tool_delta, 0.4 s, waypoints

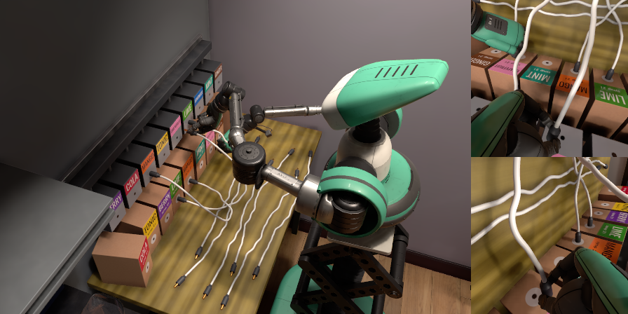R -57 1174 1334, -61 64 47, -34 32 -88, 3, tips 15 35 124, 16 61 125, 7 45 62, -10 43 55, -22 43 50. L -152 970 1186, -90 36 -25, -19 -84 -51, 4, tips 15 -34 124, 18 -60 126, 6 -45 63, -10 -43 55, -22 -42 51. Base. Camera 1264, 0 68 73, 100 0 0

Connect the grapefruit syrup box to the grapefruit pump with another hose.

R499501500500500500497t502518494i503480493m500500500r500500501l501499501 L499500500500500500496t504481493i502520492m501500499r500500500l500500500 B501500500
